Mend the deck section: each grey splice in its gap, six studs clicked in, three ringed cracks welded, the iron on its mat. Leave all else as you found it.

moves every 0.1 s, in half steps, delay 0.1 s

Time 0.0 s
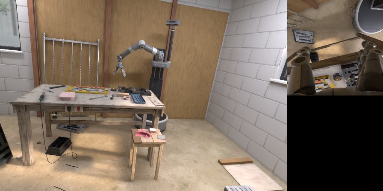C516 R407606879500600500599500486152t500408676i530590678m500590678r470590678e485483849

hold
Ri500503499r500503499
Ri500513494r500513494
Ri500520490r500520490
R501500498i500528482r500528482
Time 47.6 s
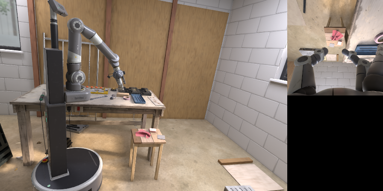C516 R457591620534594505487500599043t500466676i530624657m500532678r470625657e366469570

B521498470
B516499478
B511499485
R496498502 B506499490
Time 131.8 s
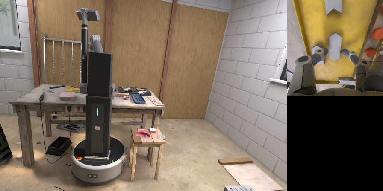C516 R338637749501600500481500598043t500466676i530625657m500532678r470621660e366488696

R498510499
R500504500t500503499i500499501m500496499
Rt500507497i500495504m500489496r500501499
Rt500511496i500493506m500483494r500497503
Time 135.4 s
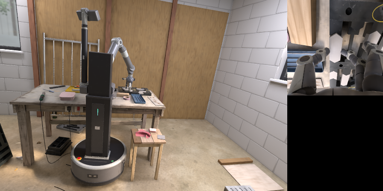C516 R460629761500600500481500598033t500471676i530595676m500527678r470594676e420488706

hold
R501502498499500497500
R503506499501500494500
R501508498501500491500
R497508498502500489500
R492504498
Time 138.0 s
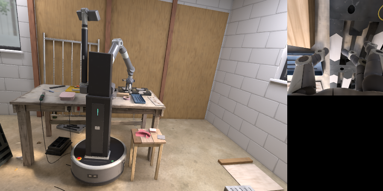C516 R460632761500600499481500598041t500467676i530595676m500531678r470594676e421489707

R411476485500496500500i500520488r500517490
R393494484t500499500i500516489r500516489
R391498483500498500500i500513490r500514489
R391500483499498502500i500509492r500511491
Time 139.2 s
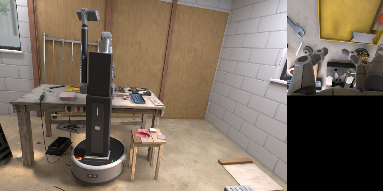C516 R394624751500600500476500597043t500466676i530625657m500532678r470625657e394477690

R391500483499496502500e457502490
R390498484500496500500
R390498484
R393500484499496502500
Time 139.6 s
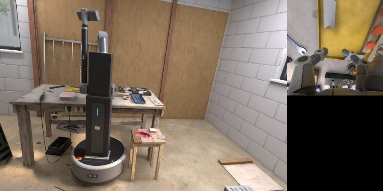C516 R370624748500600500474500596043t500466676i530625657m500532678r470625657e385478688

R393500484
R391500483500498500500
R391500483502496501500
R391500483
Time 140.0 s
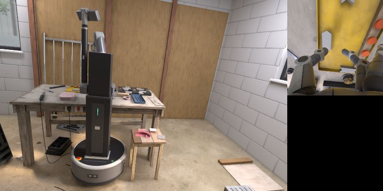C516 R346624744501600500472501596043t500466676i530625657m500532678r470625657e375480687

R393500484499498502500
R392498485499498502500
R390498484502496501500
R393500484502496501500
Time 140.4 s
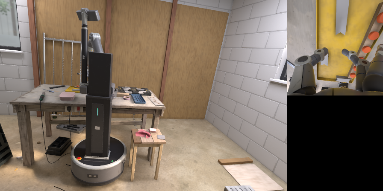C516 R322624741500600499470501595043t500466676i530625657m500532678r470625657e365484688

R397506484
R425526489499498502500
R456542492
R483532497
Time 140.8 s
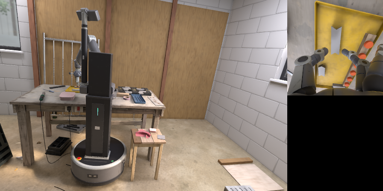C516 R300626738501600500468501595043t500466676i530625657m500532678r470625657e354491688

hold
R502498501
hold
hold
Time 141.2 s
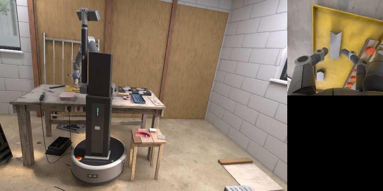C516 R298630738500600500468500595043t500466676i530625657m500532678r470625657e351493690

hold
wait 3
R504518500
R506536501
R506538501
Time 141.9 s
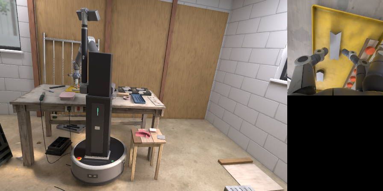C516 R298632738500600500468500595043t500466676i530625657m500532678r470625657e351494690

R503528499t500504500m500496500
R501518498t500505500m500495500
R500510500m500495500
R500504500t500501500m500499500
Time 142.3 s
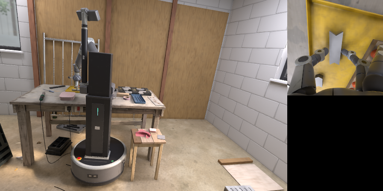C516 R299638738500600500468500595038t500468676i530625657m500529678r470625657e349497693

Rt500506498i500497503m500489497r500498502
Rt500513496i500493506m500479493r500494505
Rt500517494i500493506m500474490r500491508
R500494500t500515495i500492506m500477491r500491507
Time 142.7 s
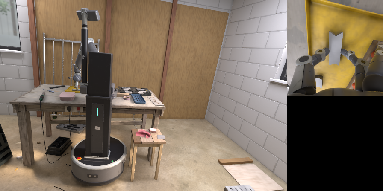C516 R299639738500600500468500595033t500470675i530622659m500526678r470623659e348497693

R502462501t500515495i500492506m500478492r500492506
R508430502t500514496i500492506r500492506
R539428510i500492505m500479493r500492505
R571450518501502498500i500492505r500492505
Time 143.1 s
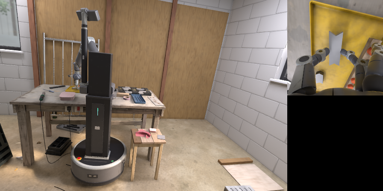C516 R299631738500600500468500595032t500471675i530613667m500526678r470613667e352493690

R592476526i500493504
R603492528498502499500i500492505m500480493r500494504
R605498527498504499500t500513496i500493504r500494503
R605498527
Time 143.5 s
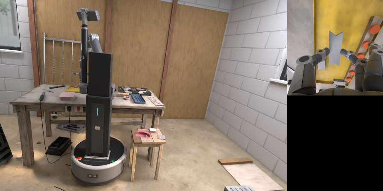C516 R318624743500600500469500595032t500471675i530604672m500526678r470605672e364485689

R606498525500502500500
R605500527500504500500t500513497i500498501r500497501
R605500527r500496502e535490505
R605500527499502497500
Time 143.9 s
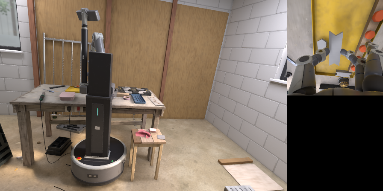C516 R342624748499600500471500596032t500471675i530599675m500526678r470599674e374482690

R605498527499504497500i500499500m500481494r500497501
R605498527t500512496m500482494
R605500527500502500500t500511497i500499500m500483495
R605500527500502500500i500497501m500484495
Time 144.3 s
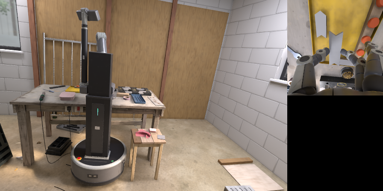C516 R365624754500600500473500596032t500471676i530597675m500526678r470595676e383480692

R605498527501504498500t500510497
R605498527501504498500m500485495
R605500527t500509497
R605500527500502500500
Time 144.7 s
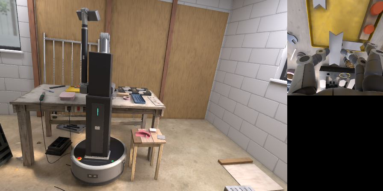C516 R389624760500600500475500597033t500471676i530595676m500527678r470595676e391480695

R605500527500504500500
R604498529501504498500
R605498527
R605498527498502499500
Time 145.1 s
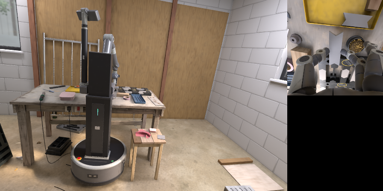C516 R412624766500600500477500597033t500471675i530595676m500527678r470595676e400482700

R605498527500504500500
R605500527501504498500
R604500526
R599502526501502498500
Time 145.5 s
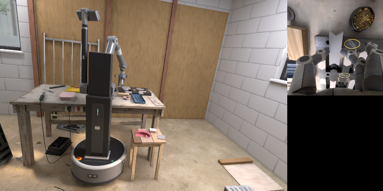C516 R436624772500600500479500598033t500471675i530595676m500527678r470595676e410486706

R576520521
R550536514500502500500
R522528506
R506508501
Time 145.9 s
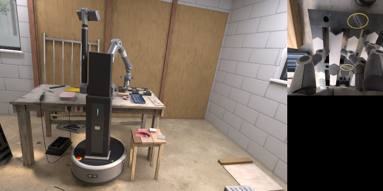C516 R453628776500600499481501598033t500471675i530595676m500527678r470595676e418492712

hold
hold
hold
hold
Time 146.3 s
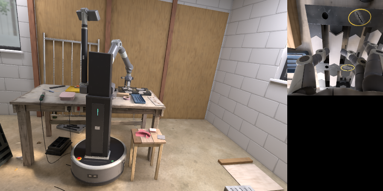C516 R454629776500600500481500598033t500471675i530595676m500527678r470595676e419493713

hold
R502504501
R503508499
R501510498502500497500
R498506499502500492500
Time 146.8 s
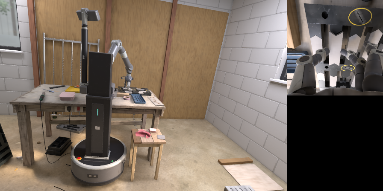C516 R454630776500600500481501598033t500471675i530595676m500527678r470595676e419493713

R494502499
R494502499
R500504500500500504500
R502506501499500509500
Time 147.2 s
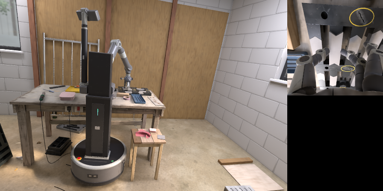C516 R453631776504600501481500598033t500471675i530595676m500527678r470595676e417493713

R502510501498500508500e511510509
R502514501
R502516501501500503500
R503514499
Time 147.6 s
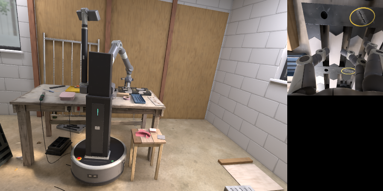C516 R454633776499600499481501598033t500471675i530595676m500527678r470595676e419495715

R501508498
Rt500511497m500484495
hold
Rm500483495
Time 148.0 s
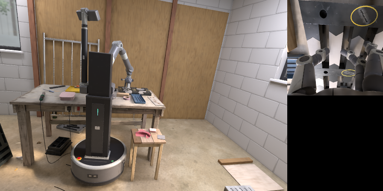C516 R454635776498600500481500598033t500471675i530595676m500526678r470595676e421496716

Rt500508498m500487496
Rt500503499m500496499
R500500500499500502500t500499500m500501500
Rt500498500m500502500
Rt500496500m500503500
R500500500
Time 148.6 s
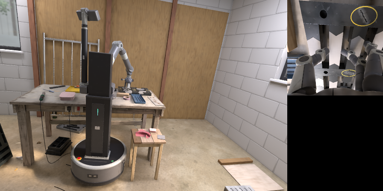C516 R454635776497600500481500598036t500469676i530595676m500528678r470595676e421496716

R500492500m500503500
R499462502
R493436500500494500500i500509496m500503500r500509496
R465446500500478500500i500519490m500501500r500517491
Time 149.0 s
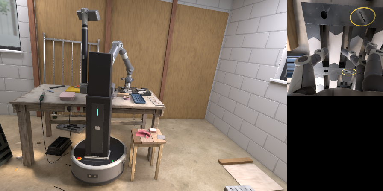C516 R454632776497600499481500598041t500466676i530595676m500531678r470595676e420494714

R436472501498462499500i500520489r500517491
R416490503499448497500i500516490r500516489
R407498499500442500500i500509493r500514489
R405498498500442500500i500506495r500511491
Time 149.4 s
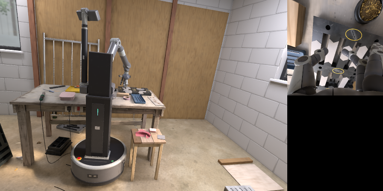C516 R442624777498600499455500589042t500466676i530615665m500532678r470612667e415489709

R406500501500442500500i500505496r500508494
R405500503500440500500r500504497
R406500501500440500500i500505496
R407500499500442500500i500505495
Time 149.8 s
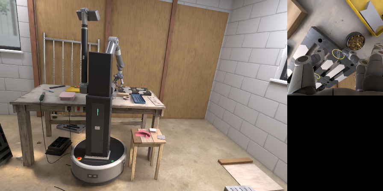C516 R421624777499600499420500560042t500466676i530620662m500532678r470624657e410487707

R404500500500442500500
R406500501502442501500i500504496
R408500500502442501500
R413500501502446501500
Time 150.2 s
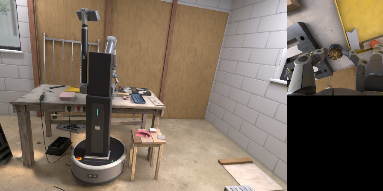C516 R400624777500600499402500519042t500466676i530620661m500532678r470624657e405486707

R425504501500454500500
R451526500500468500500i500505496
R474542500500484500500
R490532501502494501500
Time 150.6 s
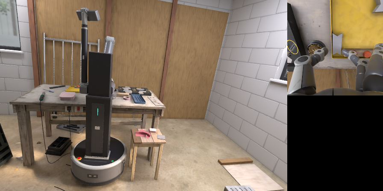C516 R384626777501600500401500484042t500466676i530622660m500532678r470624657e401488709

Ri500501499
hold
hold
hold
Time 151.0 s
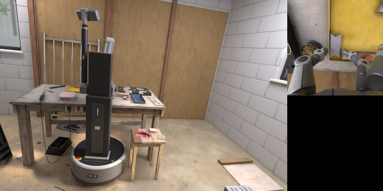C516 R382630777500600500402500481042t500466676i530625656m500532678r470624657e400490711

hold
hold
R483502485497500512500
R466506472494502525500e529500499
R469510478494502529500e541506506
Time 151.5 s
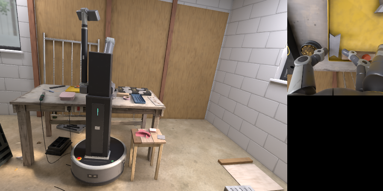C516 R380630776497600499402496481043t500466676i530625657m500532678r470624657e402490711

R477514491495500527500
R489516498497500517500
R497512498
R498506487
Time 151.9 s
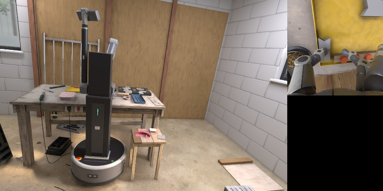C516 R375633773480598496404479482043t500466676i530625657m500532678r470624657e410492713

R504506479499500502500
R506504475
R507504474t500498501
R505504473t500497502
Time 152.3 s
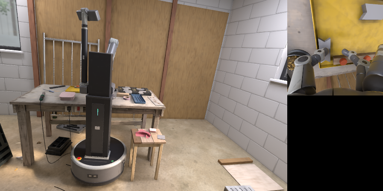C516 R375634770479598496404479482041t500468675i530625657m500532678r470624657e410491712

R503504476
R490504482t500496502
R477504488
R470506491t500496501
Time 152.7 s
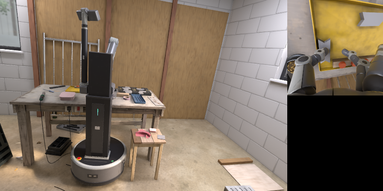C516 R375633765479598497404479482042t500467676i530625657m500532678r470624657e410489709

R467506492
R467506492
R469506493
R482502496
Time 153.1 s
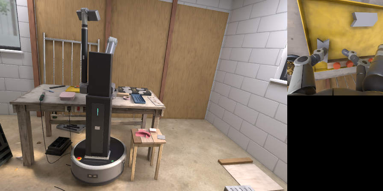C516 R369633764480598496404479482045t500464676i530625657m500532678r470624657e407488709

R494496499500500500500t500501500
R509490501502500489500
R523486505504500479500t500502499
R528486515504500474500
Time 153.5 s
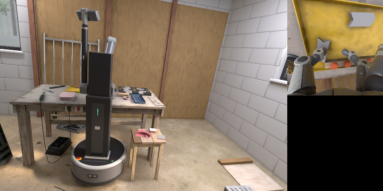C516 R368632763483598497403483482045t500464676i530625657m500532678r470624657e404487708

R529492525506500475500
R521496520504500482500t500501500
hold
hold
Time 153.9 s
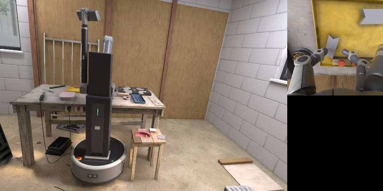C516 R374630767499600500402499482043t500465676i530625657m500532678r470624657e396486706

hold
hold
hold
hold
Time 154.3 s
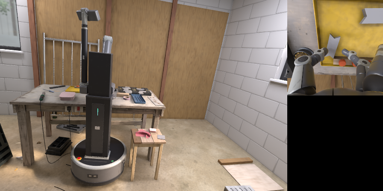C516 R374630767500600500402500482043t500466676i530625657m500532678r470624657e395486706

R505500503500512500500
R511500505500526500500
R513500506500530500500
R510500506500526500500
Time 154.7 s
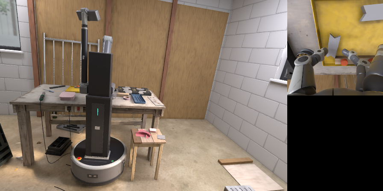C516 R375630768500600500400500491043t500466676i530625657m500532678r470624657e395486706

R505500503500514500500
hold
hold
hold
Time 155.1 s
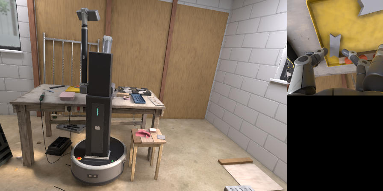C516 R376630769500600500400500503043t500466676i530625657m500532678r470624657e395486706

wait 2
R502518501499500509500
R503536502501500514500
R504538500501500510500
R500528500t500504500m500496500
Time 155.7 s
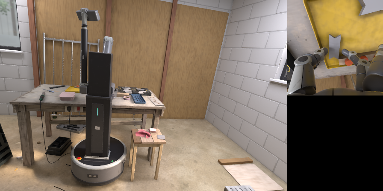C516 R376634769495600500400495503043t500466676i530625657m500532678r470624657e398488709

R498518499t500505500m500495500
R500512500t500505500
Rt500502500
Rt500508498i500496503m500487496r500497502
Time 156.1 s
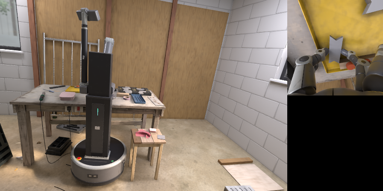C516 R377639769494600500400494503036t500469676i530625657m500529678r470624657e399490712

Rt500514495i500493506m500477492r500493506
Rt500517494i500493506m500474490r500493506
R500494500t500516495i500492506m500477492r500492506
R502464501i500492506m500478493r500492506
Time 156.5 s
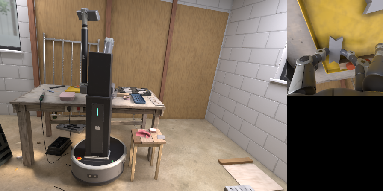C516 R376639769493600500400493503032t500471675i530620661m500526677r470621660e399490712

R506434501500502500500t500514496i500492506m500479493r500492506
R533430508500510500500i500492505r500492505
R564446518500520500500t500513496i500492505m500480493r500492505
R588472525499528502500i500492505r500492505
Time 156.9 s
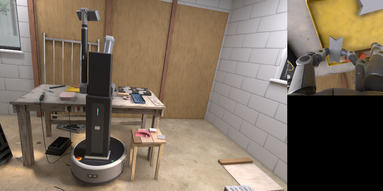C516 R379628769493600501400493506032t500471675i530611668m500527678r470612667e401485705

R598492527497530501500i500492505m500481494r500492505
R601500527498530499500t500512497i500492504r500492505
R603500528500532500500r500492504
R601498527500532500500
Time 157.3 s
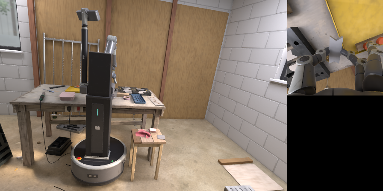C516 R400624775493600502404493528032t500471675i530601674m500527678r470602673e408485704

R603498528501530498500i500496502
R600498528501530498500m500482494r500497501e523514516
R601500527500532500500
R601500527500532500500t500511497m500483495
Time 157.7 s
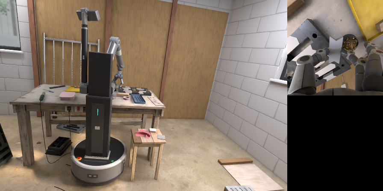C516 R423624781494600503414493550032t500471676i530596676m500526678r470596675e415487707

R603500528501532498500
R600498528501530498500m500484495
R598498527501530498500
R603500528501532498500
